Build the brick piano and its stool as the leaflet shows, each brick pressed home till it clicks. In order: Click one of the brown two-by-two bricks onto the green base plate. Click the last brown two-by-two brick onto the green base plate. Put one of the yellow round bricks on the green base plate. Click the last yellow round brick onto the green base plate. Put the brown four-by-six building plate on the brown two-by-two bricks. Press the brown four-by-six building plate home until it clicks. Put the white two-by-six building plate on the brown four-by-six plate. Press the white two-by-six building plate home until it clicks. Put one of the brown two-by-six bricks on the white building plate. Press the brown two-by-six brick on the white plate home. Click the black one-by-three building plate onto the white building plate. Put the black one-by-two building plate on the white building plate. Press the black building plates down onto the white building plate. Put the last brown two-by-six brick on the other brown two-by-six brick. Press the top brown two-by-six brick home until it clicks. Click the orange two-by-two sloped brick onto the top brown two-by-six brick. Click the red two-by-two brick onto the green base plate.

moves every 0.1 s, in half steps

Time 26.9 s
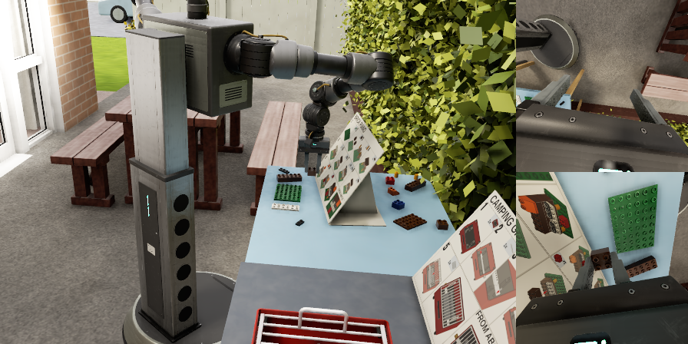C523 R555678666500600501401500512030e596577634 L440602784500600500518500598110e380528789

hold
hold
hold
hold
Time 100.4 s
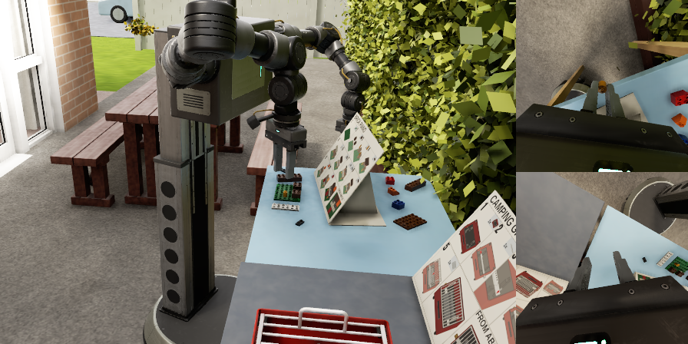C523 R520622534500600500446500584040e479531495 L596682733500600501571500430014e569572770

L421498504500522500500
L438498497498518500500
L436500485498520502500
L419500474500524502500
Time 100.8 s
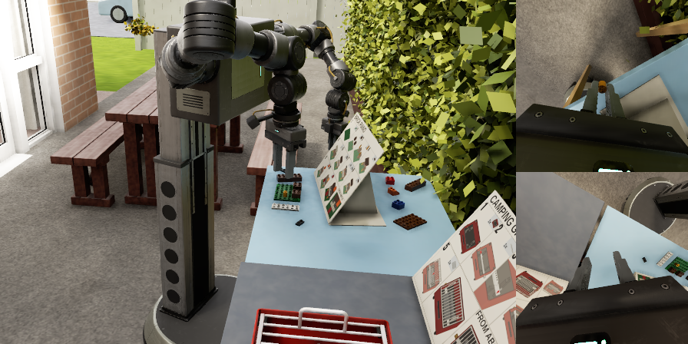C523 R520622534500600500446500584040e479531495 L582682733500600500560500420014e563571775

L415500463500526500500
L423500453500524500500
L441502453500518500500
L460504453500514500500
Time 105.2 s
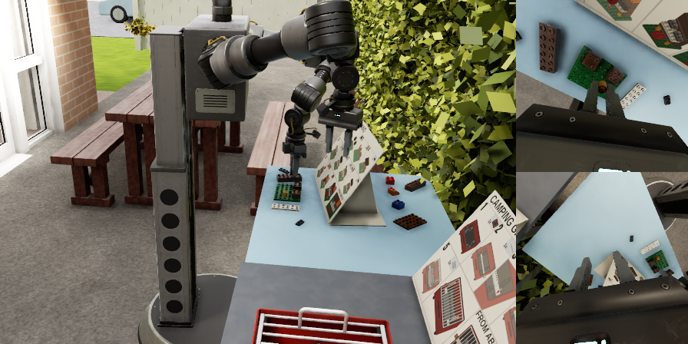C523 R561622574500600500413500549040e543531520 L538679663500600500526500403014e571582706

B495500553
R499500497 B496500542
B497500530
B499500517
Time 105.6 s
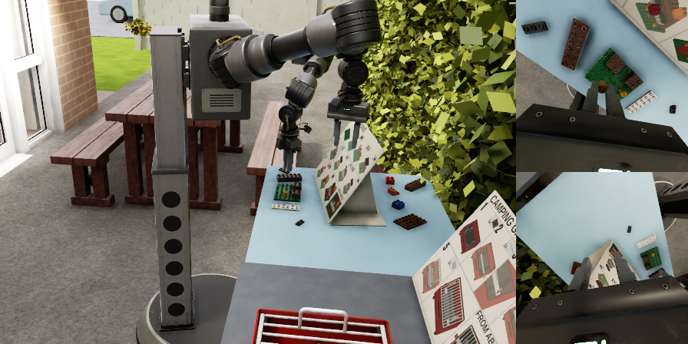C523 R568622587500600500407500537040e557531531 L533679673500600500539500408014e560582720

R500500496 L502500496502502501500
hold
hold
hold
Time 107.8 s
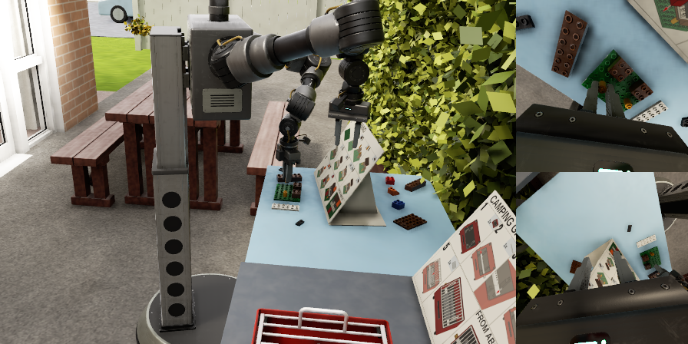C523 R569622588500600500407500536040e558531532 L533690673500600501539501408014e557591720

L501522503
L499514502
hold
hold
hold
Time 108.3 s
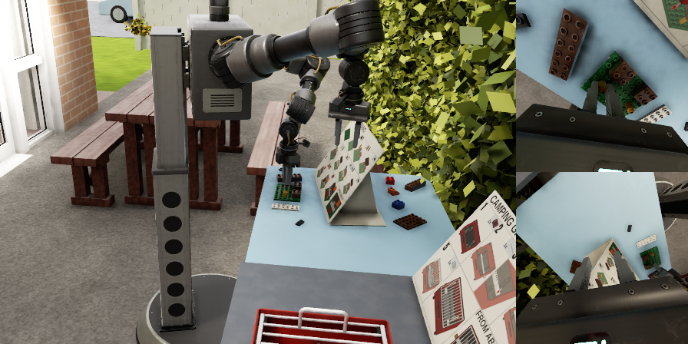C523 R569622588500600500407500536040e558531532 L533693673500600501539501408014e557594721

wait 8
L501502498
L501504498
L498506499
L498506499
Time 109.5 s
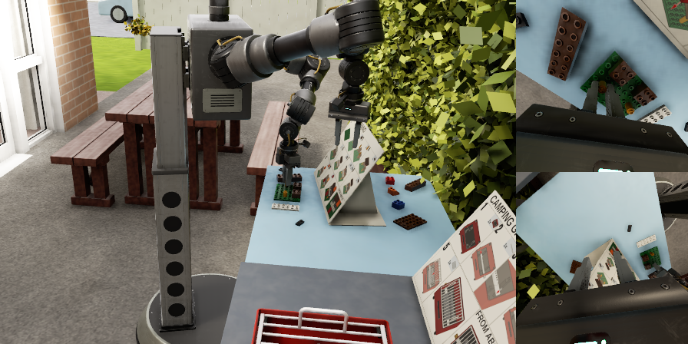C523 R569622588500600500407500536040e558531532 L533693673500600501539501408014e556594720

L500506500
hold
L499506502
L499510502
L499514502
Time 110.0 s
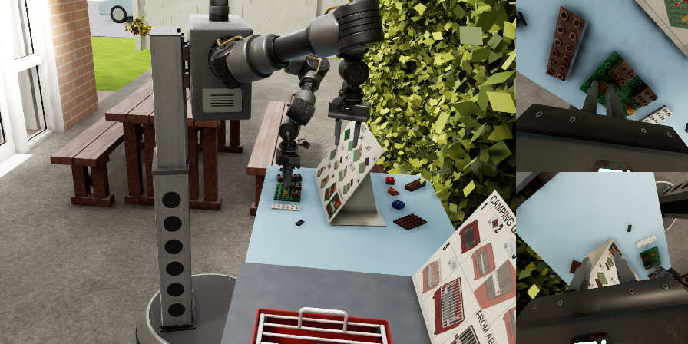C523 R568622588500600500407500536040e558531532 L533694672500600501539501408014e556595720

L499516502
hold
L501514503
L501510503
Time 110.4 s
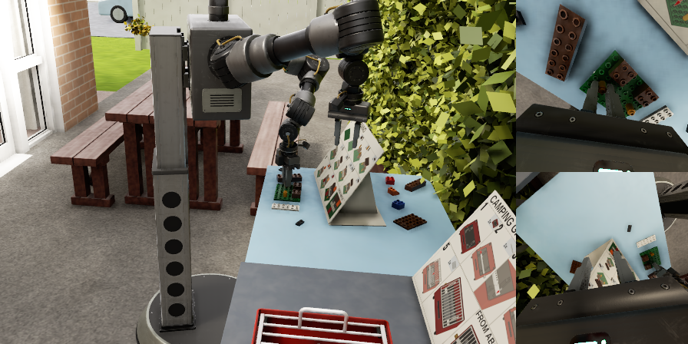C523 R568622588500600500407500536040e558531532 L533695672500600501539501408015e556595720

L501508503
L501506503
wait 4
L501498503
L501490503
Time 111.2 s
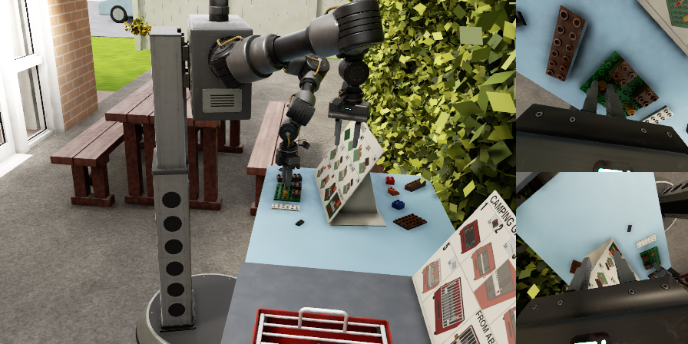C523 R569622588500600500407500536040e558531532 L533694673500600501539501408014e556595721

L502486501
L500488500
hold
L498500499
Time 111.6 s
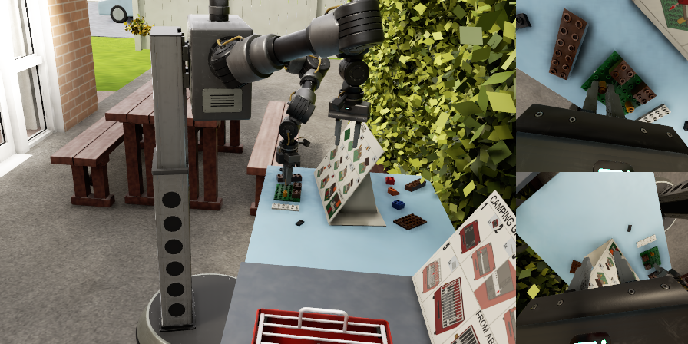C523 R569622588500600500407500536040e558531532 L533692673500600501539501408014e557594721

L500504500
L500504500
hold
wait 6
L500502500
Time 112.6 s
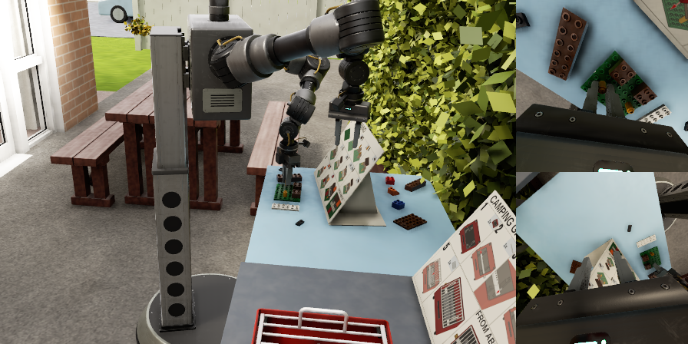C523 R569622588500600500407500536040e558531532 L533693673500600501539501408014e556594721

L502506501
L501506503
L499506502
hold
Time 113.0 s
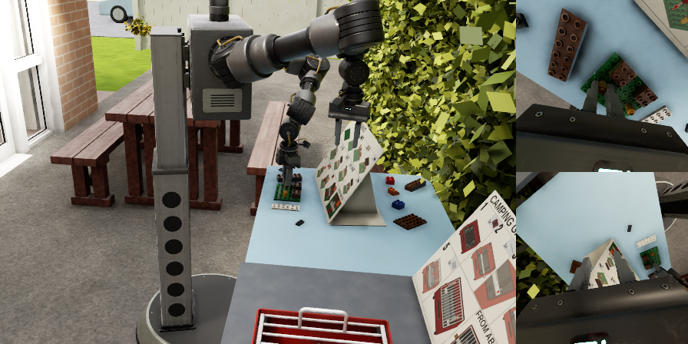C523 R569622588500600500407500536040e558531532 L533694673500600501539501408014e556595721

L500506500
L500506500
L500510500
L500514500
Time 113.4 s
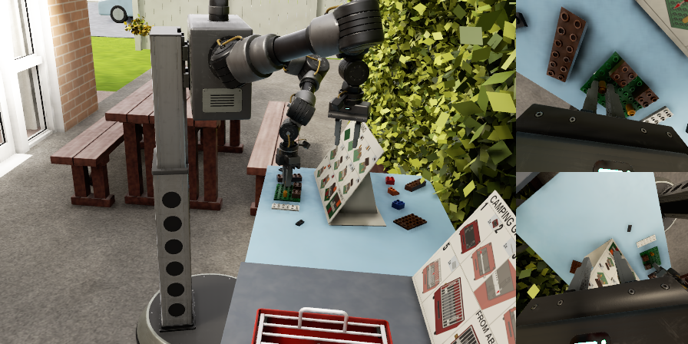C523 R568622588500600500407500536040e558531532 L533694673500600501539501408014e556595721

L500518500
hold
hold
L498510499
L498506499
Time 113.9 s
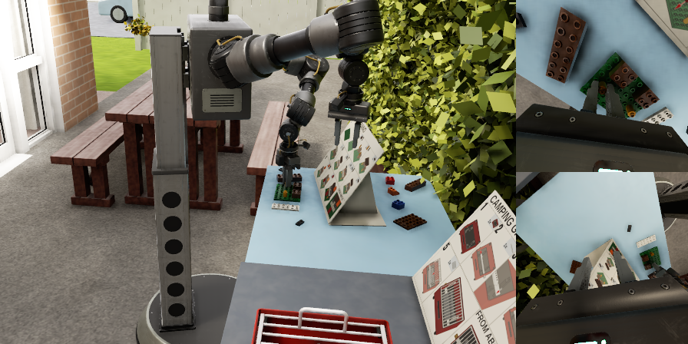C523 R568623588500600500407500536040e558531532 L533695673500600501539501408014e556596721

hold
hold
hold
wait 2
L498496499e502492495
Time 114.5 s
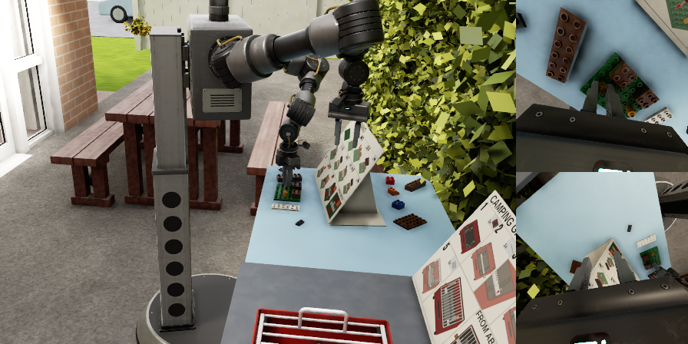C523 R569622588500600500407500536040e558531532 L533695673500600501539501408014e556596721

L498488499
L500484500
L500488500
L499496502
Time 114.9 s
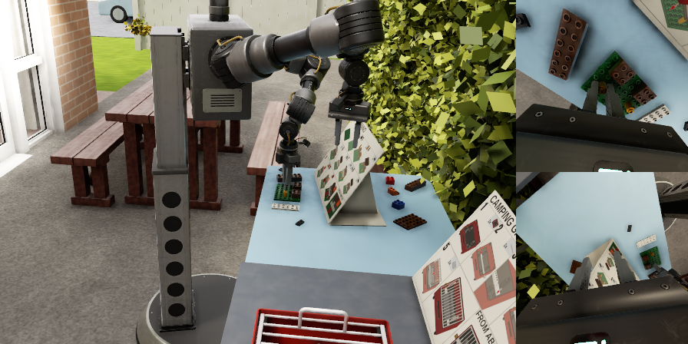C523 R569622588500600500407500536040e558531532 L533693673500600501539501408014e557593720

L500502500
L500504500
L500504500
hold
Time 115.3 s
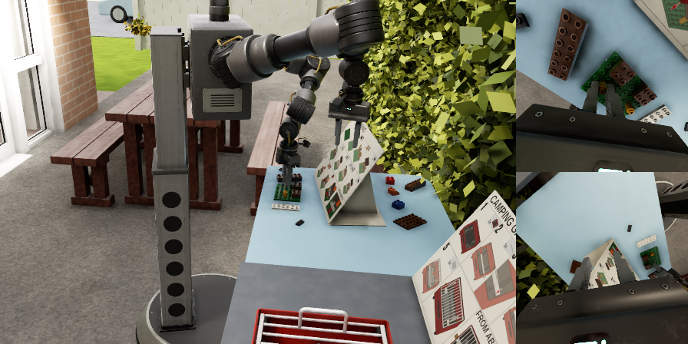C523 R569622588500600500407500536040e558531532 L533693673500600501539501408014e557594720

hold
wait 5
L500502500
L500504500
L500506500
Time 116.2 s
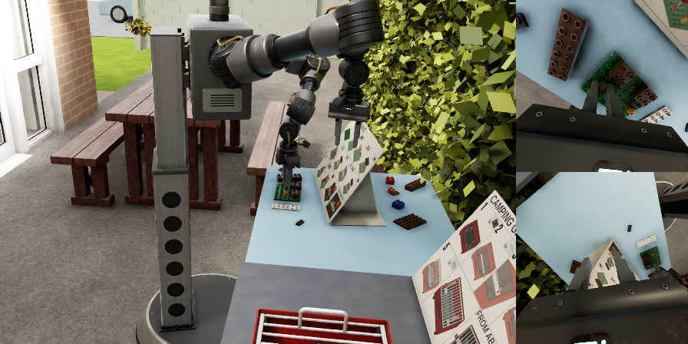C523 R569622588500600500407500536040e558531532 L533694673500600501539501408014e556594720

L500506500
hold
L500504500
L500506500
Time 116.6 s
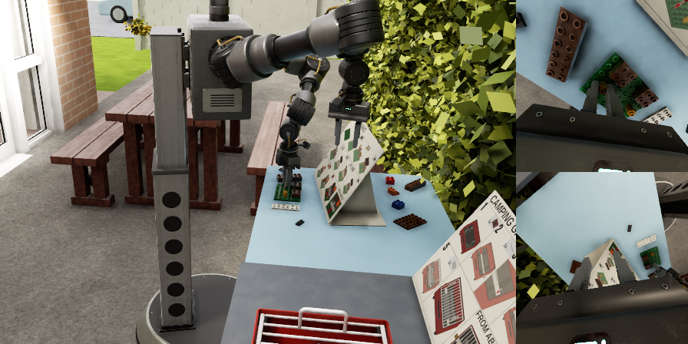C523 R569622588500600500407500536040e558531532 L533695673500600501539501408014e556595720

L500510500
L498512499
L498514499
hold
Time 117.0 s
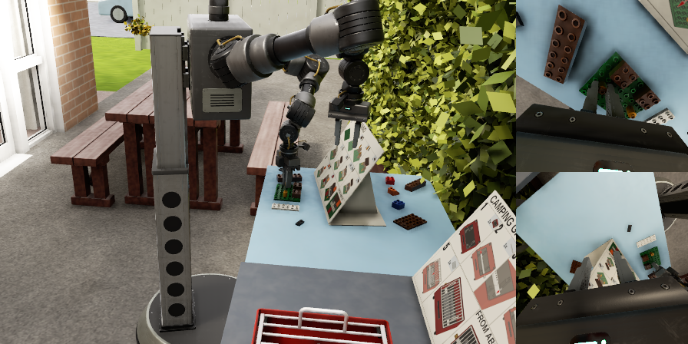C523 R568622588500600500407500536040e558531532 L533696673500600501539501408014e556596720

hold
L500504500
L500500500
hold
L498498499
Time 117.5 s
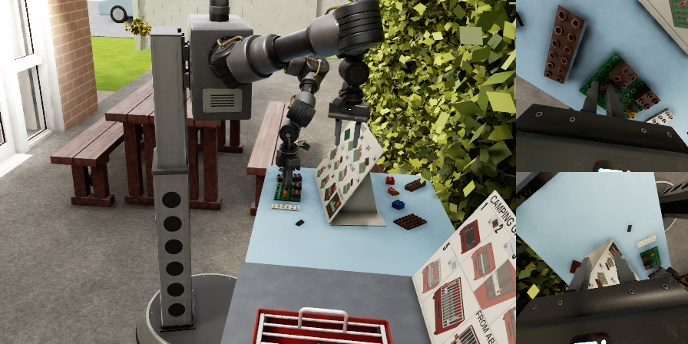C523 R569623588500600500407500536040e558531532 L533696673500600501539501408014e556596721

hold
hold
hold
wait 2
L499500502500500500510
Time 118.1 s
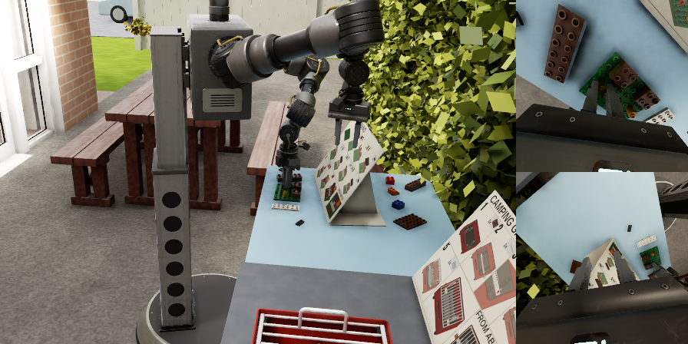C523 R569622588500600500407500536040e558531532 L533696673500600501539501408014e556596720

hold
hold
L500500500
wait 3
R514510498500484500506 L500472500
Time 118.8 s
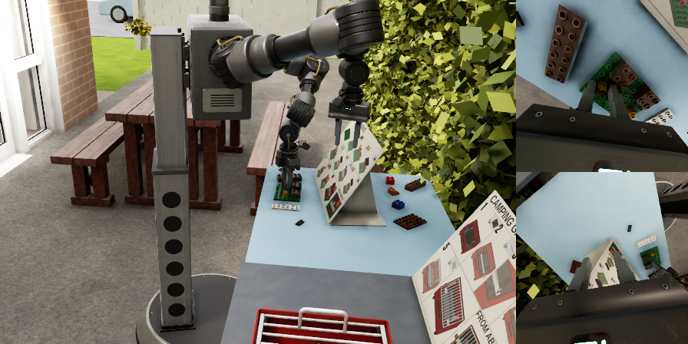C523 R569622588500600500407500536040e558531532 L533696673500600501539501408024e556596721

R530522496500470500511 L500444504
R539530496500460500500 L505422518
R539530496500458500507 L509418535
R538530498500458500500 L512418556e510418555
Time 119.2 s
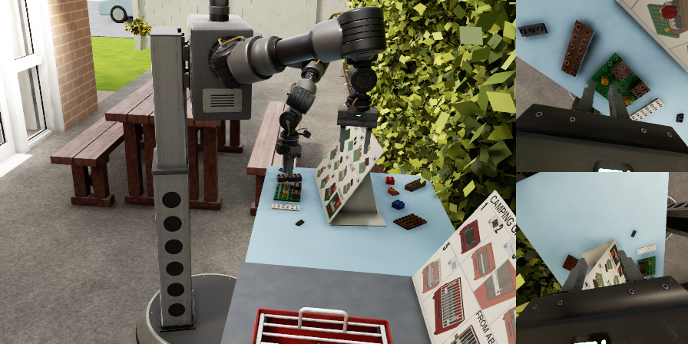C523 R575628587500600500401500513057e560535533 L534682676500600501539501408024e558586724

R538530498500460500506 L514422572
R538530498501460498500 L514422581
R539530496501460498505 L514422581
R537532495499460497500e514516513 L516420582
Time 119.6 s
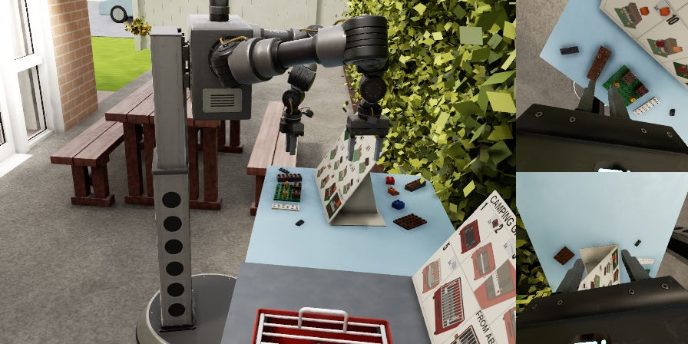C523 R583634586500600501401500485068e563540534 L536667691500600500539500408024e557569740

R539534496498458499505e516516514 L516420582
R538536498500458500500e515516515 L514422581
R539536496500460500506e515520515 L514422581
R537536495501460498500e513516515 L516420582
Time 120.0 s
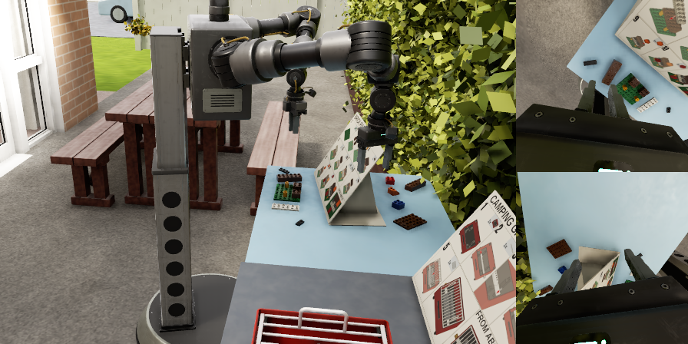C523 R591641586499600500409499458079e566543537 L540651707500600500539500408024e548554760

R537536495501460498504e513518515 L515420579
R535536496501460498500e513532510 L515422579
R532534497500460500500e514540508 L515422579
R530532496500460500500e513534510 L515424579
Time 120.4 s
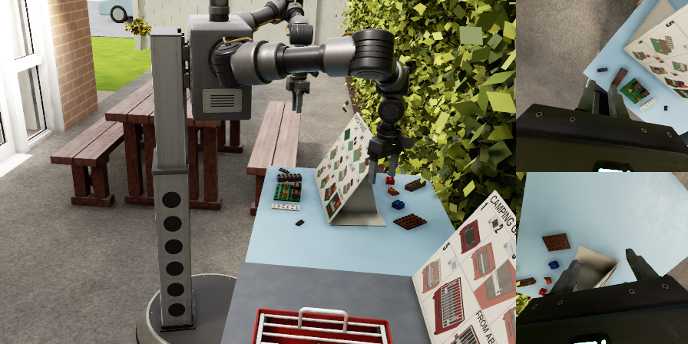C523 R598648585499600500424500435083e569549540 L543635723500600500539500408024e532540777

R528532497501460498505e511520514 L514430572
R526532496501460498500 L511444558e436458535
R528532497501458498503 L509458543e452458518
R528532497498458499500e511528514 L505476522e475472506
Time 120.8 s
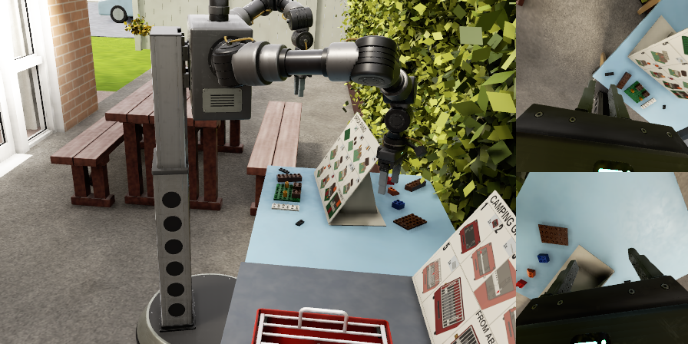C523 R603654584499600501446500416091e571553543 L545623735500600500539500408024e519532785

R528534497500460500503e510534511 Le493490501
R527536494500460500500
R528536497501460498500
R525538498501458498500
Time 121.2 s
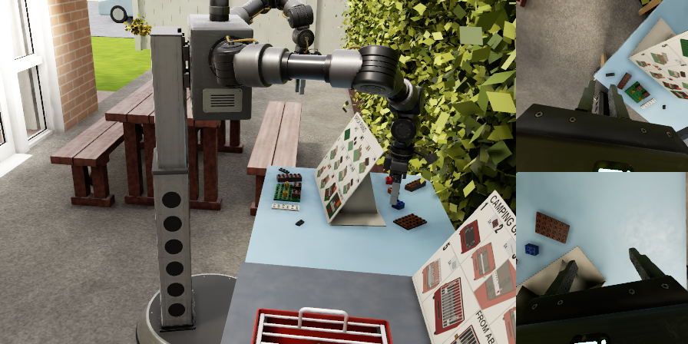C523 R609661583499600500471500404094e573559546 L545622736500600501539501408024e518531785

R527538499501460498505e509536519
R526540496498460499500e511536520
R528540495498460499503 L500500500
R528538495500460500500
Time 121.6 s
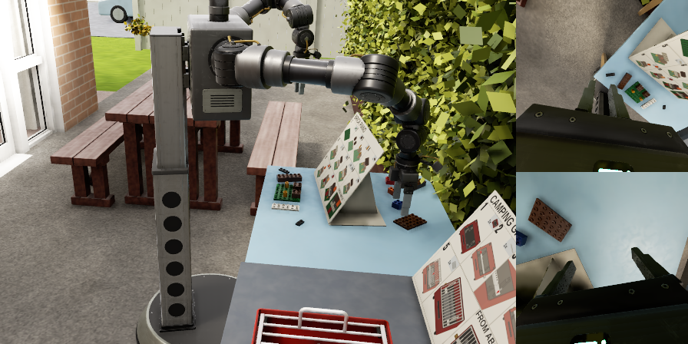C523 R614669583499600500499500400102e575565551 L545622736500600501539501408024e518531785

R527540499501460498503e508536521
R526538496501460498500e507540519
R526540496500460500503
R528540497500458500500e506536531
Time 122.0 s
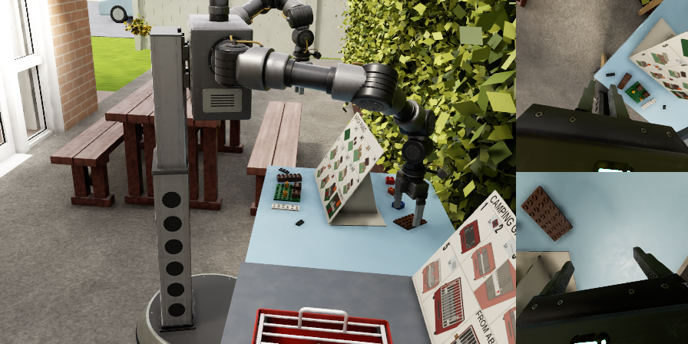C523 R619677582499600500527500404108e577572556 L545622736500600501539501408024e518531785

R527540499501458498500e507538529
R524536500501460498500e502538525
R524528506501466498500e504534530
R521518522503478493500
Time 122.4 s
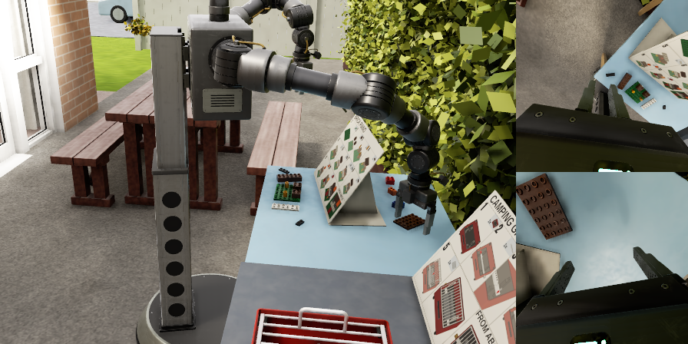C523 R625684582499600500552501414108e578579562 L545622736500600501539501408024e518531785

R519510541505492489500
R517502549508500488500
R516498553508500488500
R516496553508500486500
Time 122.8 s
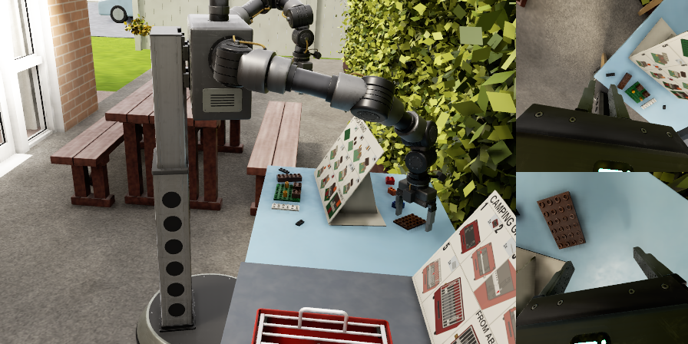C523 R628686591507600505555500417108e578581564 L545622736500600501539501408024e518531785

R515496555508500486500
R515496555508500488500
R516496553508500488500
R513496550508500488500
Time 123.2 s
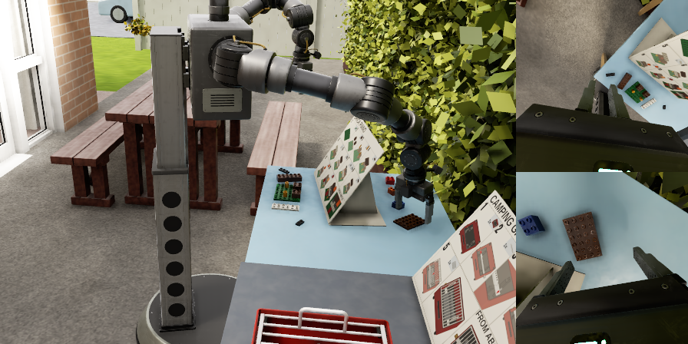C523 R631685602515598510555500417108e578582566 L545622736500600501539501408024e518531785

R512496542509500491500
R506496525505500494500
hold
hold
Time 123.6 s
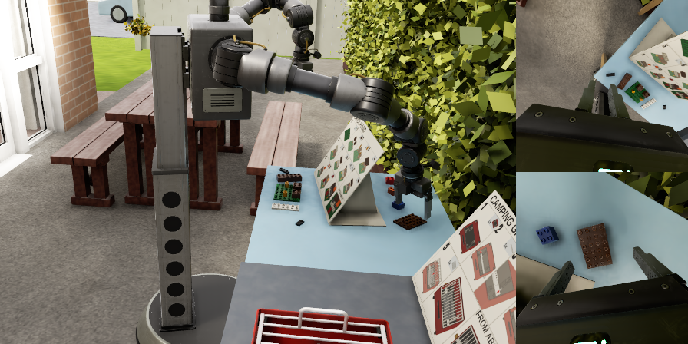C523 R633684608520597513555500417108e578582566 L545622736500600501539501408024e518531785

hold
hold
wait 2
R507516503
R513532506500498500500
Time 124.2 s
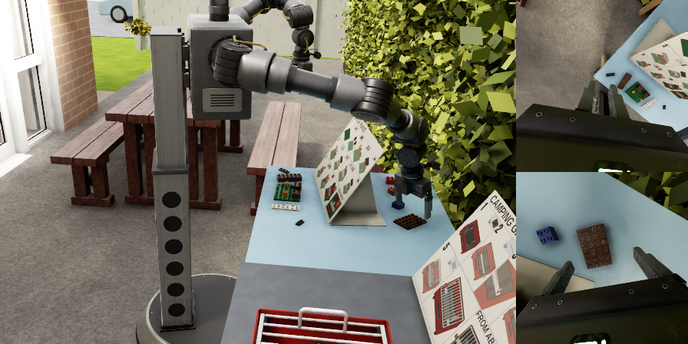C523 R633685608520597513555500417108e578583567 L545622736500600501539501408024e518531785

R515540507
R513536506500498500500
R508532506
R506530505
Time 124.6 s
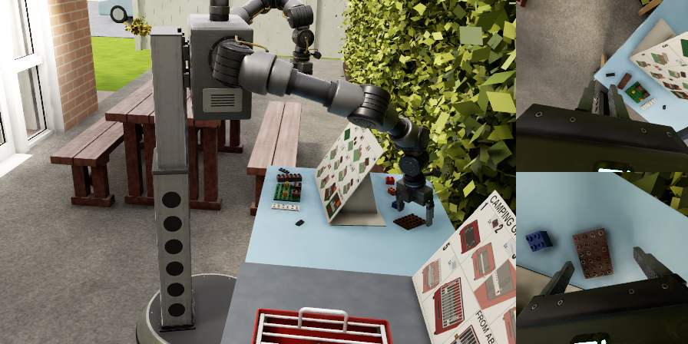C523 R636693609519597514556500417108e578589573 L545622736500600501539501408024e518531785

R506530505
R507526503
R504516502
R500506500
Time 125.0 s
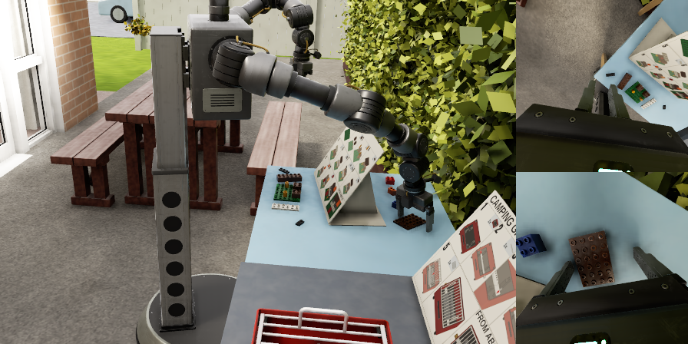C523 R637698610519597514556500417108e577594578 L545622736500600501539501408024e518531785

hold
hold
hold
hold
hold
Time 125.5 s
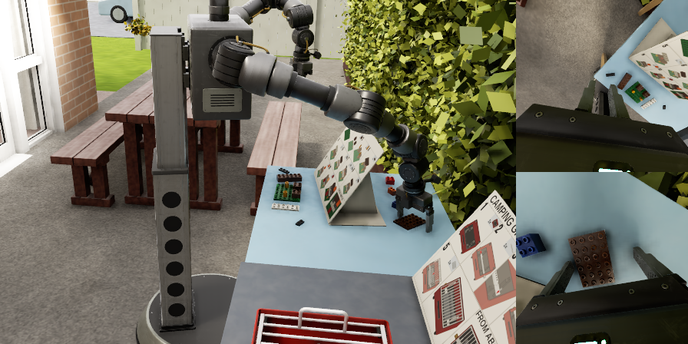C523 R637698610520597514556500417108e577594578 L545622736500600501539501408024e518531785

R500500500500500500460
R500500500500500500460
R500500500500500500460
R500500500500500500460
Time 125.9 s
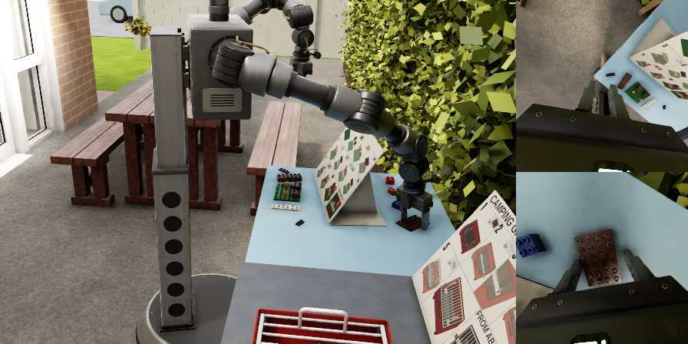C523 R637698610520597514556500417069e577594578 L545622736500600501539501408024e518531785

R500500500500500500460
R500500500500500500460
R500500500500500500490
R500500500500500500490
R500500500500500500490
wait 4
R496492489
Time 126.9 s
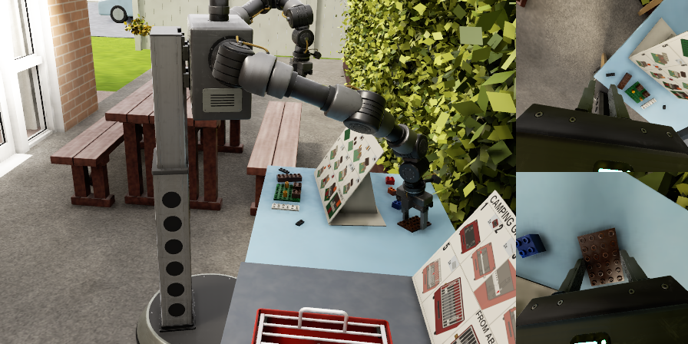C523 R637698610520597514556500417063e577594578 L545622736500600501539501408024e518531785

R492486479
R489486462
R482494452
R479498444
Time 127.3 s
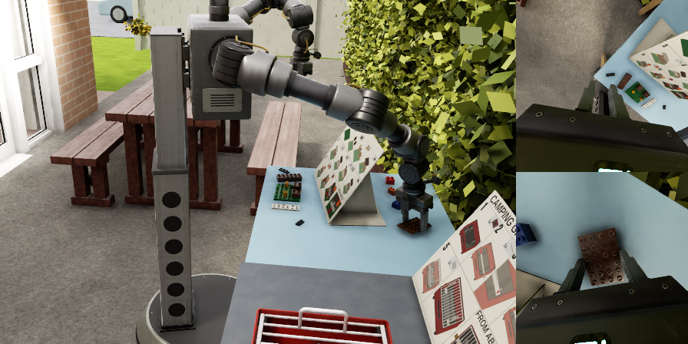C523 R634696602520597513556500417063e577591570 L545622736500600501539501408024e518531785

R479500444
R481500445
R482500443
R481500445
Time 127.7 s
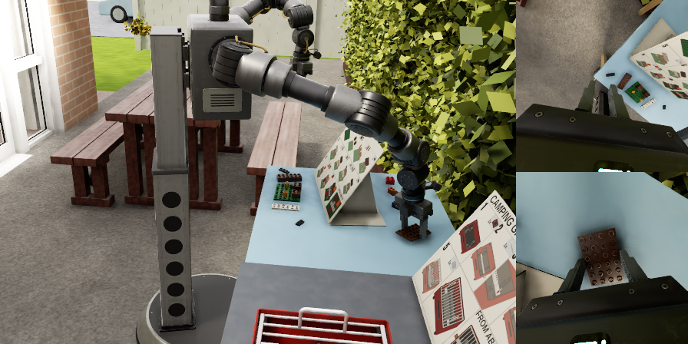C523 R630696591520597514556500417063e575589558 L545622736500600501539501408024e518531785

R480500447
R483500455
R489502466
R494508480
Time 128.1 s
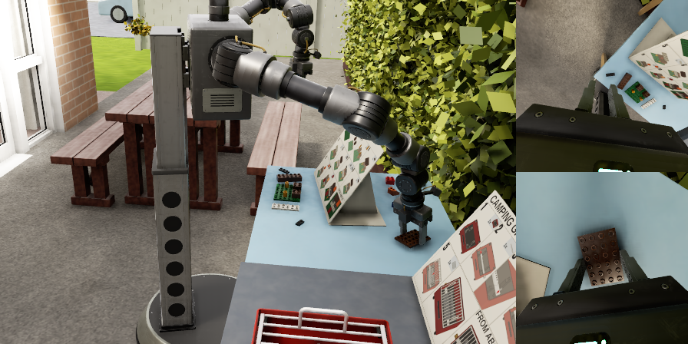C523 R627696583520597514556500417063e572588550 L545622736500600501539501408024e518531785

R496512489
R497510497
hold
hold
R500500500
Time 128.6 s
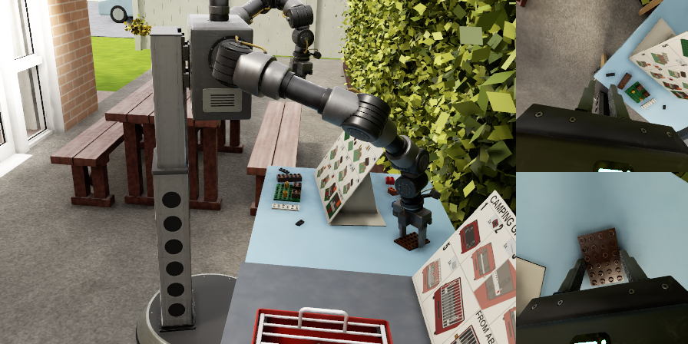C523 R627698582520597514556500417063e572589550 L545622736500600501539501408024e518531785

hold
R500500500500500500517
hold
hold
hold
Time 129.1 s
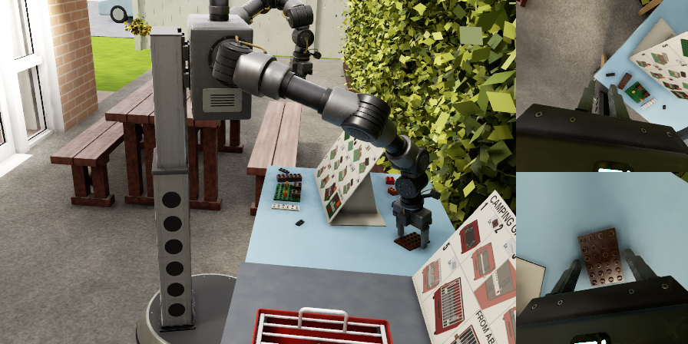C523 R627698582520597514556500417080e572589550 L545622736500600501539501408024e518531785

hold
hold
R500484500494500508500
R500468500488500517500
R501456503487500520500
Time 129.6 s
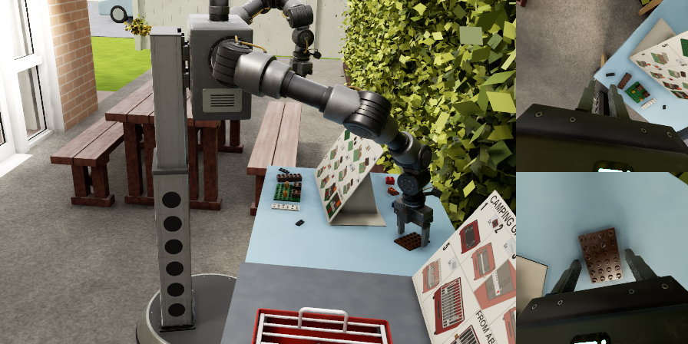C523 R627695582515598510556500417080e574587553 L545622736500600501539501408024e518531785

R498458499486500522500
R500460500487500520500
R500464500488500517500
R500478500491500511500
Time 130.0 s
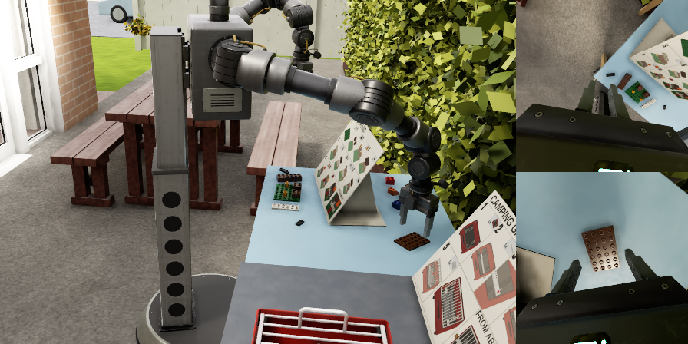C523 R627687582502600502556500417080e578582563 L545622736500600501539501408024e518531785

R498490499
hold
hold
hold
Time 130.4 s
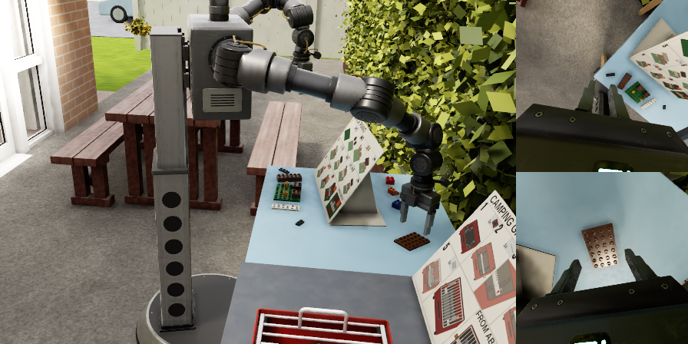C523 R627686582500600500556500417080e578582565 L545622736500600501539501408024e518531785

hold
hold
R502520501500500500504
R504540502500498500506
